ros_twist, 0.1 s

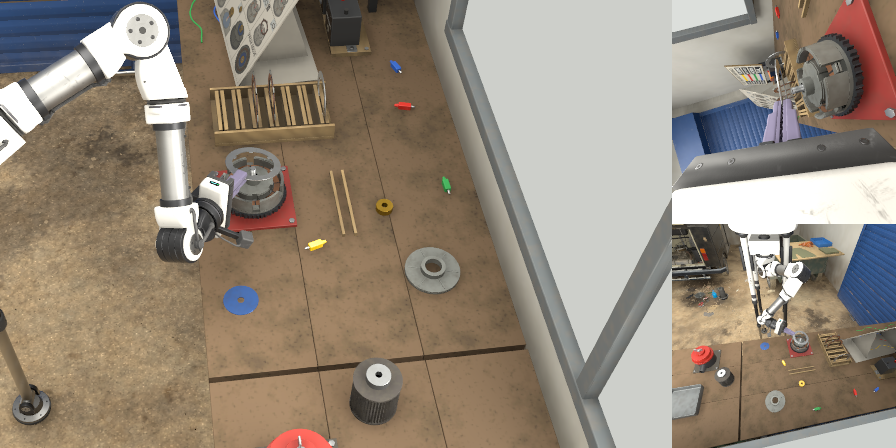R 680 176 922, 41 88 -22, -9 -20 -98, 1. Base. Camera 758 -1023 2274, 6 63 -78, 100 -2 6

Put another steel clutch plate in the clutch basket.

twist: {linear: {x: -0.001, y: 0.003, z: 0.002}, angular: {x: -0.01, y: 0.04, z: 0.00}}
gripper: {position: 0.000}
cmd_vel: {linear: {x: 0.000, y: 0.000}, angular: {z: 0.00}}
